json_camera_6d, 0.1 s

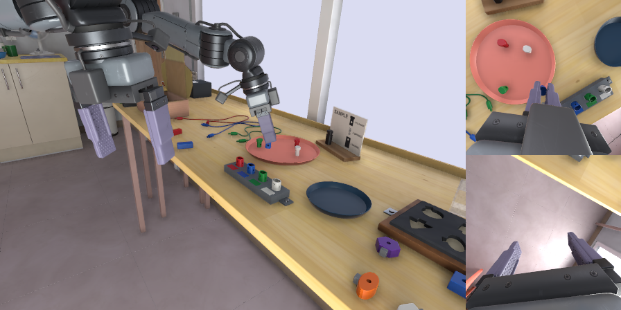R -138 -8 379, 10 89 45, 93 8 -36, 94. L 95 -48 698, 31 88 35, -13 40 -91, 14. Base. Camera 312, 1 -91 -41
{"right": {"position": [-0.138, -0.008, 0.379], "rotation": [0.359, -0.453, 0.816, 0.928, 0.082, -0.363], "gripper": 0.094}, "left": {"position": [0.095, -0.048, 0.698], "rotation": [0.943, -0.233, -0.239, -0.130, 0.403, -0.906], "gripper": 0.014}, "base": [0.000, 0.000, 0.000]}

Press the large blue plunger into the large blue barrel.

{"right": {"position": [-0.138, -0.008, 0.379], "rotation": [0.359, -0.453, 0.816, 0.928, 0.082, -0.363], "gripper": 0.094}, "left": {"position": [0.082, -0.041, 0.674], "rotation": [0.882, -0.140, -0.450, -0.375, 0.371, -0.850], "gripper": 0.000}, "base": [0.000, 0.000, 0.000]}
